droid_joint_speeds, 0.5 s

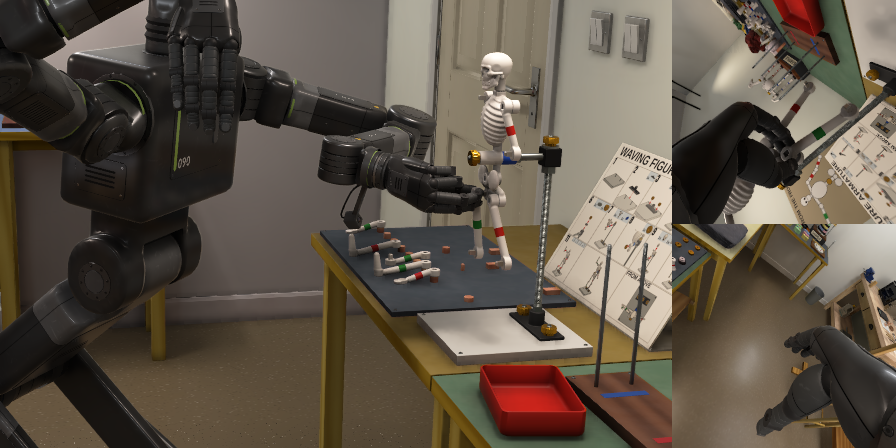R joints 157 67 -114 101 -102 115 -103, 407 -458 427, 0 0 -100, 50 -86 0, 96, tips 15 -12 123, 21 106 124, 4 106 125, -13 107 122, -28 104 102. L joints 78 36 -89 130 -10 -94 -9, 521 133 231, 80 60 -2, -59 78 19, 13, tips 15 -32 124, 24 -60 125, 7 -60 126, -10 -43 56, -22 -42 51. Torso joints 226. Base. Camera 1025 -1500 617, -40 88 -25, 91 42 3

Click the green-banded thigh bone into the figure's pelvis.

[0.00, 0.00, 0.00, 0.00, 0.00, 0.00, 0.00, 0.00, 0.000, 0.000, 0.000, 0.000, 0.000, 0.000, 0.000, 0.000, 0.000, 0.000, 0.000, 0.000, 0.000, 0.000, 0.000, 0.00, 0.02, 0.01, -0.01, 0.00, 0.03, 0.00, 1.00, -0.001, -0.003, -0.001, -0.001, 0.002, -0.003, 0.000, 0.000, 0.000, 0.000, 0.000, 0.000, 0.000, 0.000, 0.000, 0.000, 0.000, 0.000, 0.000]
